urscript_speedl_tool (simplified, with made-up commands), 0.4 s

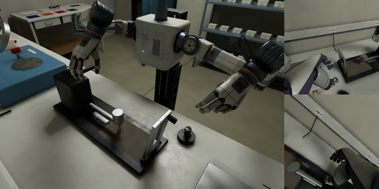R -197 337 578, 0 100 0, -62 0 -79, 56, tips 15 13 125, 21 83 125, 4 85 125, -12 86 122, -27 85 110. L 206 357 430, -43 85 31, 60 1 80, 34, tips 15 -23 125, 24 -70 125, 6 -72 125, -10 -40 66, -21 -39 60. Camera 625, 1 60 80, 100 -1 0

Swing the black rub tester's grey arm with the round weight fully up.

right: speedl(in_tool([0.107, -0.023, 0.100, 0.00, 0.00, 0.00]), a=5)
right: rq_move(92)
right: set_thumb([0.000, 0.000, 0.000])
right: set_index([0.000, 0.000, 0.000])
right: set_middle([0.000, 0.000, 0.000])
right: set_ring([0.000, 0.000, 0.000])
right: set_little([0.000, 0.000, 0.000])
left: speedl(in_tool([-0.044, -0.079, 0.069, 0.03, 0.72, -0.02]), a=5)
left: rq_move(187)
left: set_thumb([0.000, -0.017, -0.003])
left: set_index([-0.001, 0.007, -0.001])
left: set_middle([0.000, 0.008, -0.003])
left: set_ring([0.000, -0.001, -0.003])
left: set_little([-0.001, 0.000, -0.003])
